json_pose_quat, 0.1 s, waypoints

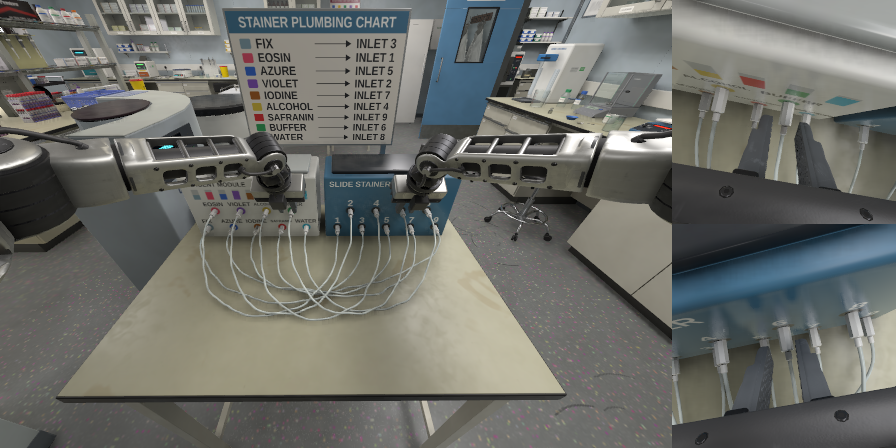R 637 -183 127, 51 0 -86, 1 -100 0, 23. L 634 125 131, 50 0 -87, 0 -100 0, 23. Base. Head 0 37. Camera 127 0 462, 80 0 -60, 0 -100 0
{"right": {"position": [0.637, -0.183, 0.127], "rotation": [0.001, -0.965, -0.004, -0.262], "gripper": 0.023}, "left": {"position": [0.634, 0.125, 0.131], "rotation": [0.000, -0.966, 0.000, -0.260], "gripper": 0.023}, "base": [0.000, 0.000, 0.000], "head": [-0.001, 0.649]}

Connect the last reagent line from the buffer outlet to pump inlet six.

{"right": {"position": [0.619, -0.166, 0.135], "rotation": [-0.001, -0.966, 0.000, -0.257]}, "left": {"position": [0.608, 0.142, 0.167], "rotation": [0.001, -0.966, -0.002, -0.259], "gripper": 0.063}, "base": [0.001, 0.000, 0.000], "head": [0.015, 0.649]}
